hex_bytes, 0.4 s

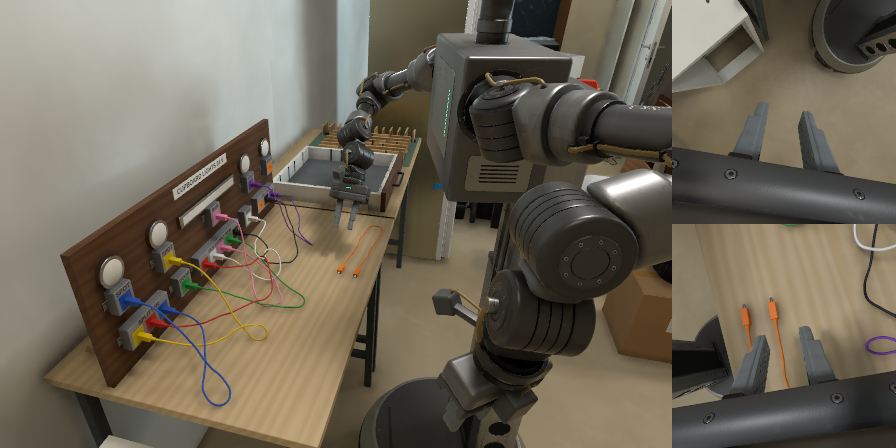R 21 635 1137, -21 83 -52, -93 0 37, 32. L 161 470 364, -11 97 23, 91 0 42, 32. Base. Camera 1572, 0 49 87, 100 0 0

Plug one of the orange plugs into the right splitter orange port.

85E735A3F81581A7FFB5E800800800800800800B5E800800800
